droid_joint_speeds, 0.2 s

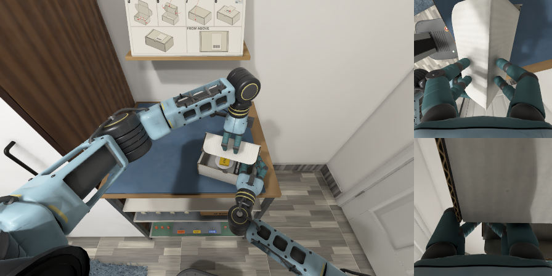R joints 21 19 -71 93 -65 -75 9, 523 -64 119, 99 -14 -2, 14 99 3, 0, tips 19 -6 130, 19 6 130, -19 6 130, -19 -6 130. L joints 72 10 -67 71 67 -102 -130, 528 27 190, -1 0 -100, 100 -9 -1, 43, tips 18 30 131, 19 -29 131, -19 -29 131, -19 30 131. Torso joints 749. Base. Head 14 48. Camera 130 19 647, 65 16 -74, 24 -97 0

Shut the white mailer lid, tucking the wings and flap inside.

[0.00, 0.00, 0.00, 0.00, 0.00, 0.00, 0.00, 1.00, 0.000, -0.060, 0.051, 0.000, 0.073, 0.093, 0.000, 0.085, 0.095, 0.000, -0.080, 0.085, 0.00, 0.00, 0.00, 0.00, 0.00, 0.00, 0.00, 0.61, 0.000, 0.000, 0.000, 0.000, 0.000, 0.000, 0.000, 0.000, 0.000, 0.000, 0.000, 0.000, 0.000, 0.000, 0.000, 0.00, 0.00, 0.00]
